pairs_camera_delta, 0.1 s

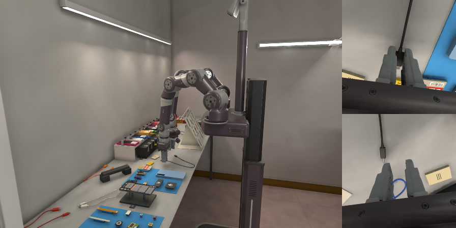R 1 235 1536, 1 98 20, -73 14 -67, 24. L -42 294 1415, 1 98 20, -29 20 -94, 14. Base. Camera 1408, -1 -98 -20

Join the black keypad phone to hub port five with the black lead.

R: position x=+17 y=-2 z=+6 rotation rx=+0.1 ry=+5.9 rz=+1.1 | L: position x=+0 y=+0 z=+0 rotation rx=-0.1 ry=+0.0 rz=+0.0 grip=-14 | base forward=+0 left=+0 turn_left=+0.0
